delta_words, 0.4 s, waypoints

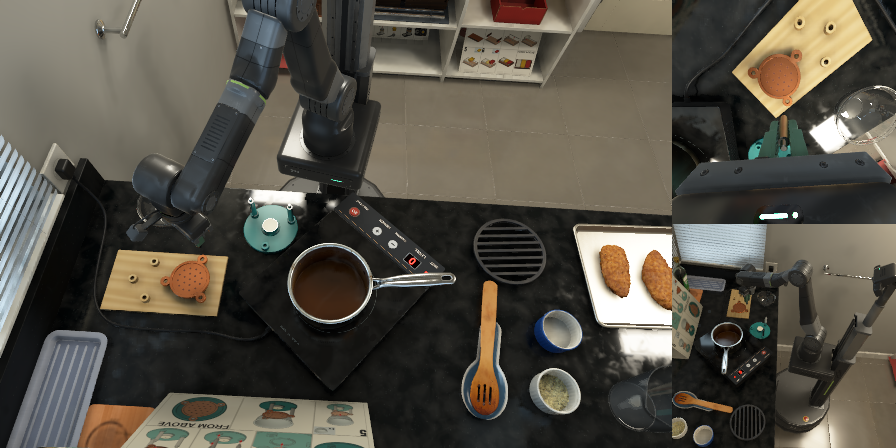R -282 867 414, -1 100 -1, -78 0 63, 13. Base. Camera 1010, 2 89 46, 100 -3 0

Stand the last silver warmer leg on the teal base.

R right 119 down 35 away 35 tipaway 0 close 13 B500500500
